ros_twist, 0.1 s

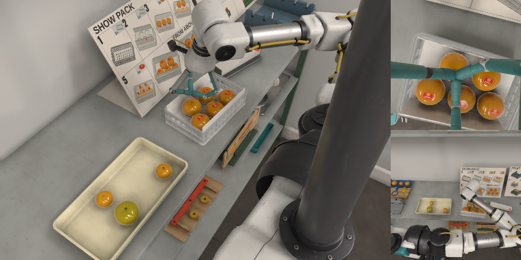R 475 -348 912, 22 -1 -97, -23 -97 -4, 0, tips 0 -6 167, 5 3 167, -5 3 167. Base. Camera 15 230 1628, 39 -52 -76, -79 -61 1

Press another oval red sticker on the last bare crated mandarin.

twist: {linear: {x: -0.004, y: 0.003, z: -0.001}, angular: {x: 0.00, y: 0.00, z: 0.00}}
gripper: {position: 0.000}
thumb: {thumb_x: 0.000, thumb_y: 0.000, thumb_z: 0.000}
index: {index_x: 0.000, index_y: 0.000, index_z: 0.000}
middle: {middle_x: 0.000, middle_y: 0.000, middle_z: 0.000}
cmd_vel: {linear: {x: 0.000, y: 0.000}, angular: {z: 0.00}}
